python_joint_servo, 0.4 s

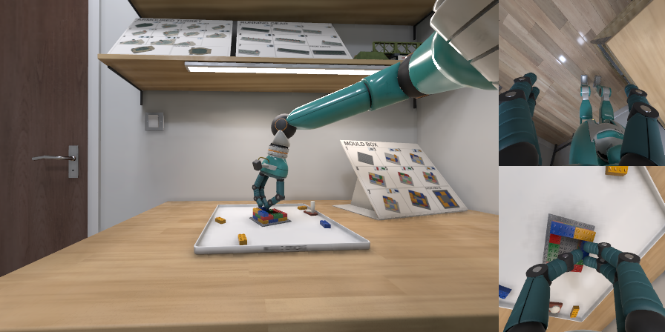R joints 84 111 -69 109 102 -60 22, 472 -459 48, 24 5 -97, 97 -3 24, 0, tips 0 -7 142, 12 10 143, -12 9 142. L joints 138 69 -85 103 -63 95 -26, 468 157 219, 0 0 -100, 0 -100 0, 126, tips 0 75 145, 12 -74 147, -12 -74 147. Torso joints 385. Base. Head -46 0. Camera 157 -63 162, 70 -72 0, -72 -70 0
right.servo_j([1.472, 1.936, -1.205, 1.899, 1.772, -1.054, 0.386])
right.gripper.move(0.000)
right.move_thumb(0.000, -0.007, 0.142)
right.move_index(0.012, 0.010, 0.143)
right.move_middle(-0.012, 0.009, 0.142)
left.servo_j([2.402, 1.212, -1.475, 1.805, -1.105, 1.657, -0.451])
left.gripper.move(0.126)
left.move_thumb(0.000, 0.075, 0.145)
left.move_index(0.012, -0.074, 0.147)
left.move_middle(-0.012, -0.074, 0.147)
torso.move(0.385)
base.move(0.000, 0.000, 0.000)
head.move(-0.800, -0.001)

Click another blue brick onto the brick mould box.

right.servo_j([1.506, 1.919, -1.146, 1.953, 1.667, -1.217, 0.493])
right.gripper.move(0.002)
right.move_thumb(0.000, -0.010, 0.143)
right.move_index(0.012, 0.012, 0.145)
right.move_middle(-0.012, 0.010, 0.145)
left.servo_j([2.406, 1.214, -1.474, 1.806, -1.104, 1.660, -0.451])
torso.move(0.384)
head.move(-0.798, -0.001)
